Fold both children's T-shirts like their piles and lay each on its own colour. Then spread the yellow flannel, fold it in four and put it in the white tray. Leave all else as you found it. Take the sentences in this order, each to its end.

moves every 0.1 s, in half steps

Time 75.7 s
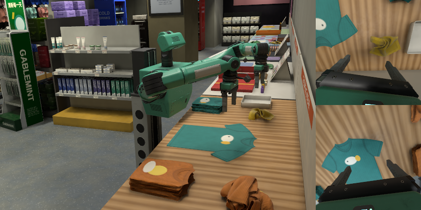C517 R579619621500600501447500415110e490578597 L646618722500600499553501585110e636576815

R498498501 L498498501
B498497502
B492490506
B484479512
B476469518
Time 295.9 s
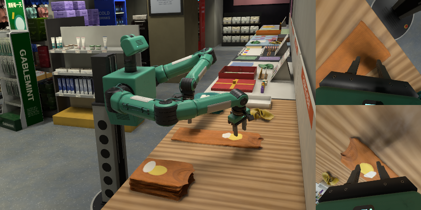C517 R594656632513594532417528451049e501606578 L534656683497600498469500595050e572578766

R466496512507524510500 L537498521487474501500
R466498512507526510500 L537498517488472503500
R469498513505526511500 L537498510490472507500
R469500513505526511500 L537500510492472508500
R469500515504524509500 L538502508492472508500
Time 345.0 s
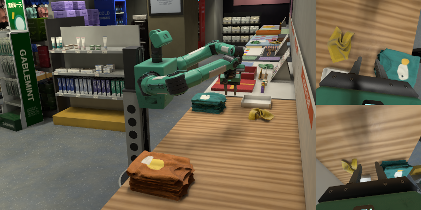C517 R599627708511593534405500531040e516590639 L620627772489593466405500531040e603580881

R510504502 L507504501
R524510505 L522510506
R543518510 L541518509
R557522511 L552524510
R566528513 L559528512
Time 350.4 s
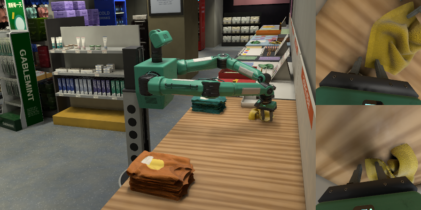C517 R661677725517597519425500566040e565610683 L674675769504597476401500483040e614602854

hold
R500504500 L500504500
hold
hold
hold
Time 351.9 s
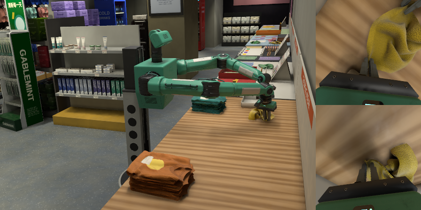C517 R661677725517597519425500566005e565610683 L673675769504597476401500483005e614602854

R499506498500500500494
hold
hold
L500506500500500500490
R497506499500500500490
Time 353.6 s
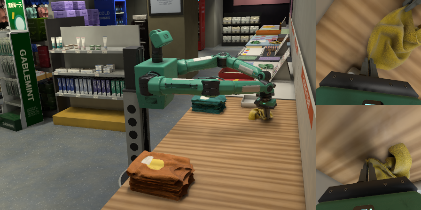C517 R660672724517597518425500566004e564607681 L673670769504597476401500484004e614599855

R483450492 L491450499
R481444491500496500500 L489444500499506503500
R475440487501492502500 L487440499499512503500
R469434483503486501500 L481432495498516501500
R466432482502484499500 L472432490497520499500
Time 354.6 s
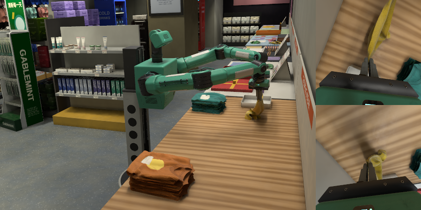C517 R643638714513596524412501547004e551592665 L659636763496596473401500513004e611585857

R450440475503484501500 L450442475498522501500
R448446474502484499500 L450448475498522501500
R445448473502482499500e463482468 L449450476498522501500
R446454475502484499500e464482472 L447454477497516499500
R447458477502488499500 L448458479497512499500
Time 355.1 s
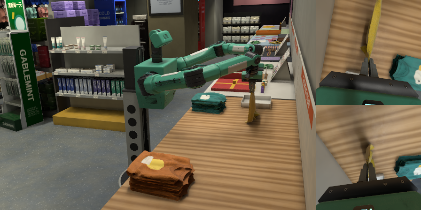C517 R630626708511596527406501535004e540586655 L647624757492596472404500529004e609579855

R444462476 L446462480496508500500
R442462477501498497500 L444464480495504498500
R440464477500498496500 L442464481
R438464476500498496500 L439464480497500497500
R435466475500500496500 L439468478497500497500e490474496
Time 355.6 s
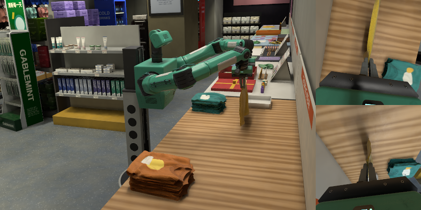C517 R613615701514595528405504532004e526584646 L630614751493595469405504532004e607573856

R433468476500500496500 L437468479497500497500
R430470478 L432470479497500497500
R430472478501500497500 L430472480497500497500
R430474478500500496500 L434476482497500497500
R432478479e438500476 L434478482
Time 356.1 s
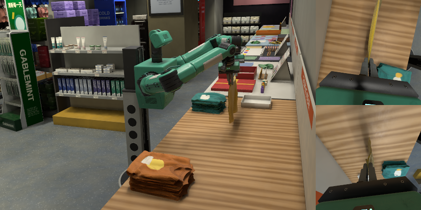C517 R596608695517594528406508532004e509585637 L614607745496594467405507532004e604566855

R440484482501498497500e446502481 L439482485497502499500
R445486484 L447486488498502496500
R453488487499500498500 L457490490
R463490490499500498500 L464492491497500499500
R471492493 L472494495
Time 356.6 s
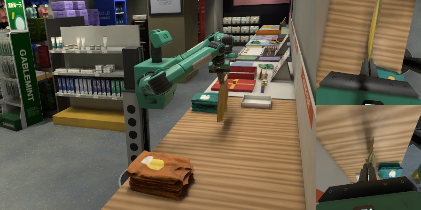C517 R582605690520594529406510532004e496586633 L599604741497594465406509532004e602561853

R479494496 L480496500
L490498502
R494498502499500498500
hold
R498498501
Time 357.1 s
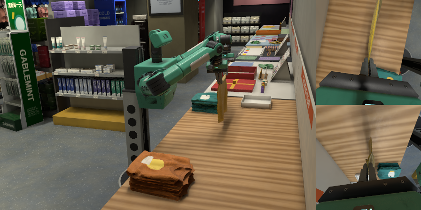C517 R580605689520594529406510532004e493587632 L598604740497594465406509532004e601561852

hold
hold
hold
hold
hold
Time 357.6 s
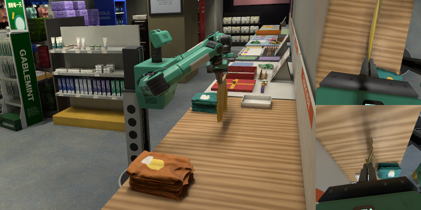C517 R580605689520594529406510532004e493587632 L598604740497594465406509532004e601561852

hold
hold
hold
hold
hold
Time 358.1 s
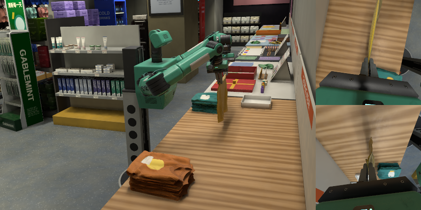C517 R580605689520594529406510532004e493587632 L598604740497594465406509532004e601561852

hold
hold
hold
hold
hold
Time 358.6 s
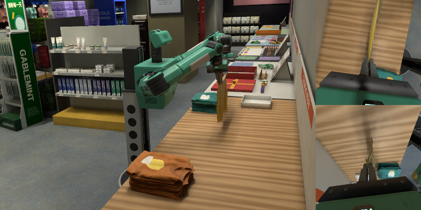C517 R580605689520594529406510532004e493587632 L598604740497594465406509532004e601561852

hold
hold
hold
hold
hold
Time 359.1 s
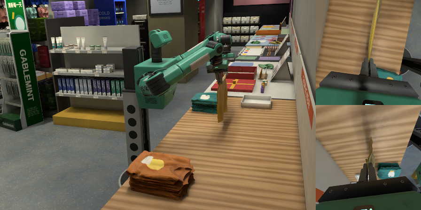C517 R580605689520594529406510532004e493587632 L598604740497594465406509532004e601561852

hold
hold
hold
R499506503 L499504503501500497500
R499514503498500501500 L499512503e499498498
R499522503 L499522503
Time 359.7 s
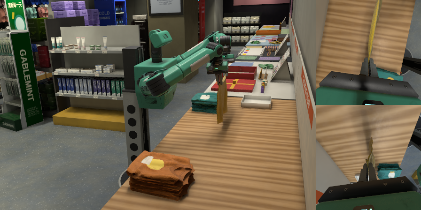C517 R580607689520594529406510532004e493588632 L598606740498594465406510532004e601560852

R500526504498500501500 L499528503
R501532506 L499534503501500497500
R502536504498500501500 L501536502503500497500
R512538497 L514538496502500499500
R529538492501500502500 L529540492
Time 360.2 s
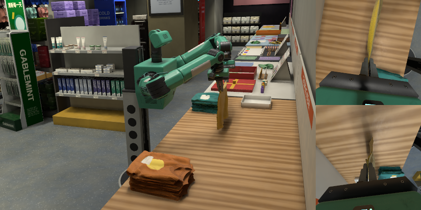C517 R582617689519594528406509532004e493591631 L600616739499594467406510532004e603564851

R545538488 L545540488501500502500
R553538486499500503500e535504507 L551538487501500502500
R550538485e536502509 L550538485501500502500
R547538487500500500500 L547538487
R544538486501500502500 L545538488500500500500
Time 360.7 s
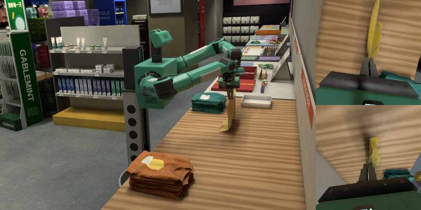C517 R596628685516594529406507532004e502593633 L613627735497595468406508532004e607572846

R545536488 L547536487
R547536487 L547538487499500503500e511530474
R547538487500500500500 L547538487
R546536485501500502500 L545536488501500502500
R545536488 L545536488
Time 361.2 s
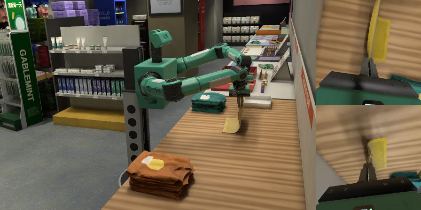C517 R609639680514594529405504532004e512597635 L626638730494595468405505532004e610580840

R545538488 L545540488
R545540488501500502500e540508518 L545540488500502500500
R543538488e543510519 L543540488501500502500
R540538487 L541540489
R540544487498500501500 L538542488500500500500
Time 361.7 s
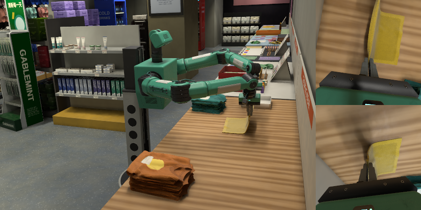C517 R621650676513594530405503532004e521600639 L638649726493595469405504532004e612589832

R538544488499500503500 L538544488
R538544488 L539546490501500502500
R537546489 L537546491
R535544490500500500500 L535544490
R531544491501500502500 L531544491500500500500
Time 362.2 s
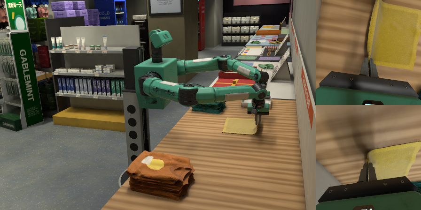C517 R631663672512595530405501532004e531606644 L649662722492595469405502532004e612599823

R529540492 L527540493
R525536494 L525536494
R520528496 L520530496500500500500
R516522497 L514524498
R512516497 L511516500
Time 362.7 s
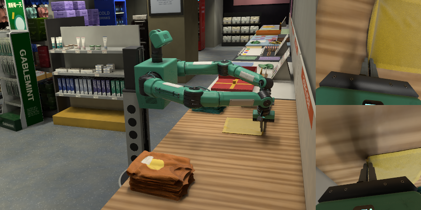C517 R638673670511595530405501532004e538611649 L655671720491595469405501532004e611607817

R506512499501500502500 L508510499
L503504501501502502500
L499500503
R499496503
hold
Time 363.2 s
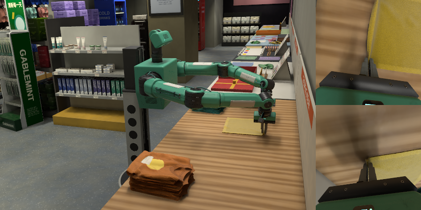C517 R638674670511595531405500532004e539612650 L656672720490595470406501533004e610609814

hold
hold
hold
L498498505
hold
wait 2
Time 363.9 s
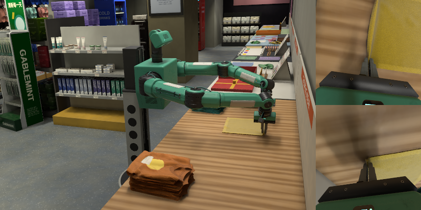C517 R638674670510595531405500532004e539612650 L656672720490595470406501533004e610609814

R499496503498500501536 L499498503500500500536
hold
hold
R497498503
hold
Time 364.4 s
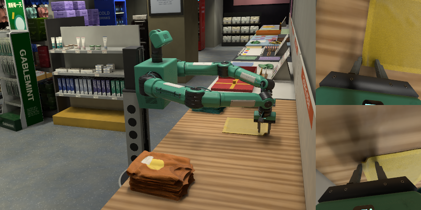C517 R638674670510595530405500532040e540612651 L656673720490595470406500533040e610609814

hold
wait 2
R500494500 L500492504
R498484496 L503482507
R499470494 L505468511
R498458490 L505454513
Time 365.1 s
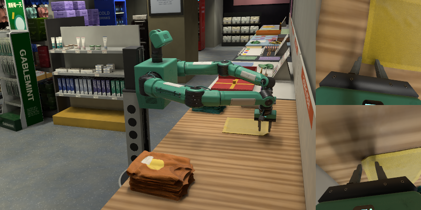C517 R639670669510595530405500532040e539611651 L657668721490595470405501533040e610607815

R496452491 L505446517498500501500
R494446492502500499500 L502444519
R491446493 L493446520498500501500
R485448495e492476497 L486448523498498501500
R477448501502500499500e485474491 L477450527e504468540
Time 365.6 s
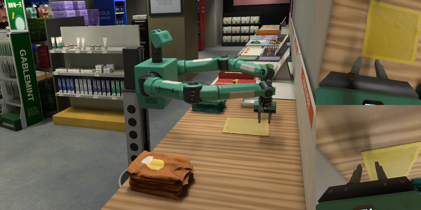C517 R637658666511594531405500532040e537605649 L657655726490594469405500532040e611600822

R472450505 L469452530496500502500e505466543
R466450506502500499500 L459454532
R461450510502500499500 L449458534
R455454512502500499500 L445460534498500501500
R454458515502500499500 L442466533496500502500
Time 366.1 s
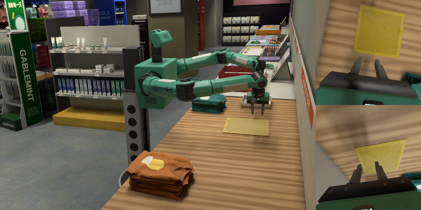C517 R626644668512594533405500533040e528599643 L644643735489594466405501532040e612590837

R460466513 L447472529
R468476511 L458482524
R480484509 L473490514
hold
hold
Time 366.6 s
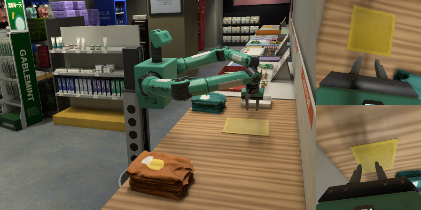C517 R621639670512594533405500532040e522598640 L636640739489593466405501532040e612587846

L499498503
hold
R495502504 L496502502
R492512508498500501500 L496512495502500499500
R488526512496500502500 L493526488504500498500
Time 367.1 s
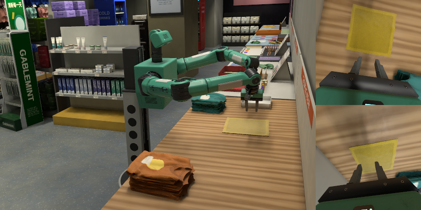C517 R620642671511594533405500533040e522598640 L636642738489594466405500532040e612587845

R483540516492500501500 L488538481508500499500
R479548518490500502500 L485546480510500498500
R480552519491500504500 L485550480509500496500
R482556519491500504500 L489552483509500496500
R485556517488500503500e508510503 L489554485511500495500e497514458
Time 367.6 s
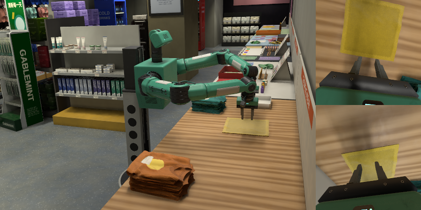C517 R615656675508597525405500532040e520602638 L633655732491596475405500532040e612590836

R488556514490500502500e510508504 L490554487509500496500e498516460
R492554512493498503500 L490554491509500496500e500522463
R496554510494500502500 L493554494e501526471
R498558510 L494554496502500499500
R499546507 L495546498
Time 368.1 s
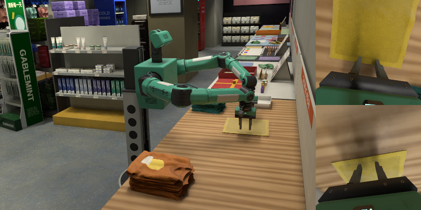C517 R614672677506598519405500532040e522605639 L631671729493598481405500532040e612595828

R499532507 L496532500
R498518505 L498518501
R497506503 L499506503500500500500
hold
hold
R499498503
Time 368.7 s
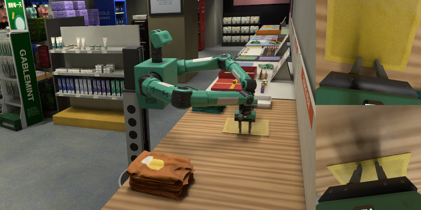C517 R614676678507598519405500532040e522608639 L631674729493598481405500532040e613598827

R499500503 L498500501
R499504503 L498502501
R499504503 L498504501
R500504504 L498504501
R500506504 L498504501
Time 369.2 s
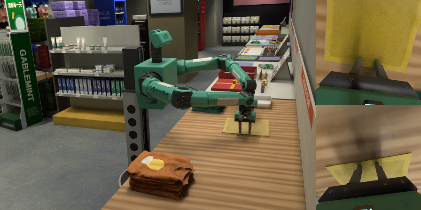C517 R614677678507598519405500532040e522608639 L631675729493598481405500532040e613599827

L498504501
hold
hold
L499506503
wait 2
R499504503500500500490 L498504501500500500490
R499504503500500500490 L498504501500500500490
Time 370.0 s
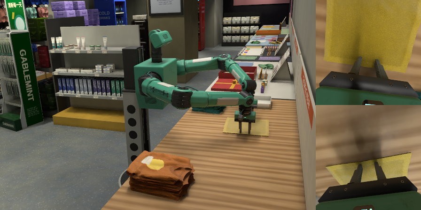C517 R614677678507598519405500532030e523608639 L631675729493598481405500532037e612599827

R499504503500500500495 L499506503500500500490
L499504503500500500495
hold
hold
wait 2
R498504501500500500490 L499506503501500502490
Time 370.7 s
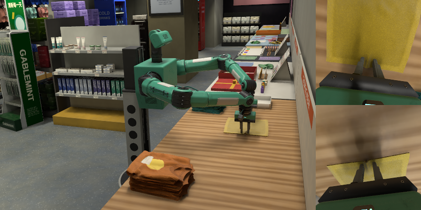C517 R614677678507598519405500532025e523608639 L631675729494598481405500532026e612599827

R498504501500500500490 L499506503501500502490
R499504503500500500496 L499504503500500500496
hold
hold
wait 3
R499504503500500500494 L499506503500500500494
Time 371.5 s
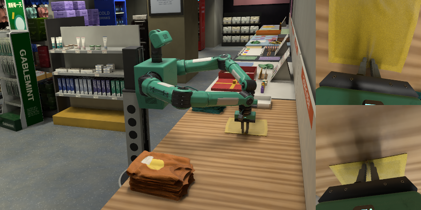C517 R614677678507598519405500532013e523608639 L631675729493598481405500532013e612599827

R499504503500500500494 L499506503500500500494
L499504503500500500494
hold
hold
L497506503
L497506503500500500490
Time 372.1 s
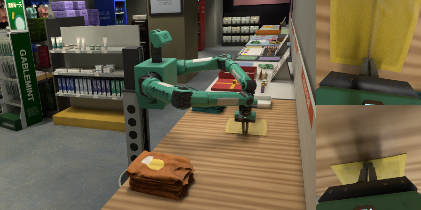C517 R614677678507598519405501532006e523608639 L631675728494598481405500532004e612599827

hold
L497504503
hold
hold
L499506503
hold
hold
R498506501
L497504503
hold
R498504501 L499506503
hold
hold
hold
L499504503
R499506503
hold
R498504501 L499506503
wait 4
L499504503
hold
hold
L499506503
hold
hold
R499506503 L499504503
hold
R498504501 L499506503
hold
hold
hold
L499504503
hold
hold
L499506503
hold
hold
L499504503
R499506503
L499506503
hold
hold
R498498501 L499498503
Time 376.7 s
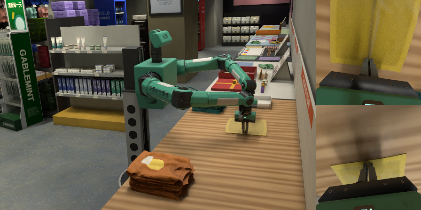C517 R614677678507598519405501532006e523608639 L631675729494598481405500532004e612599827

R498490501 L499492503
R497478499501500502500 L501480502
R497466499 L503466503500502500500
R500456500498498501500 L503456503
R501454502 L503456503
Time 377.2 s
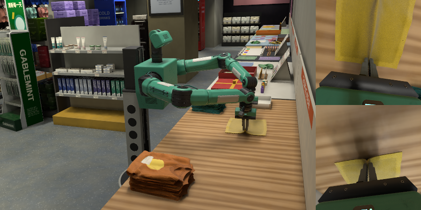C517 R614671678506598519405500532005e522606639 L632669729493598481406500533004e612596827

R504454500 L507456501
R506456498 L508456499
R507454497 L510456498
R508454499 L510456498
R511454500 L512456497
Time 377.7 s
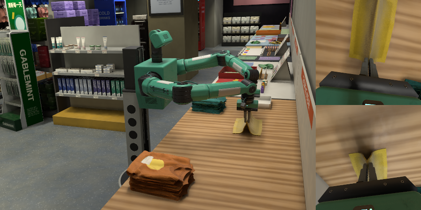C517 R616659677506598519405499531005e523602640 L634657728493598481406500533004e611591827

R514456498 L513456499
R516456496e519478514 L514458498
R516456497 L514458496
R516458496 L514462496
R514466496 L514466496
